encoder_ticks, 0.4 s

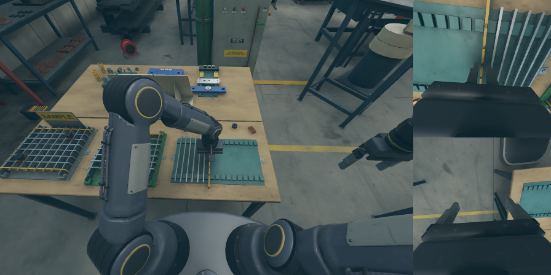R joints 21 -1 -19 98 -17 71 -36, 294 -489 258, 0 0 -100, 0 100 0, 110. L joints -28 52 -1 99 -27 41 49, 431 -2 46, 0 0 -100, 0 100 0, 17. Torso joints 522. Base. Camera 47 0 723, 60 2 -80, 3 -100 0
2290,2036,1837,3164,1859,2850,1639,110,1733,2644,2041,3177,1744,2515,2610,17,522,0,0,2048

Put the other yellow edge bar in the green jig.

2290,2036,1837,3165,1859,2850,1639,110,1751,2686,2038,3132,1742,2513,2591,0,522,0,0,2048
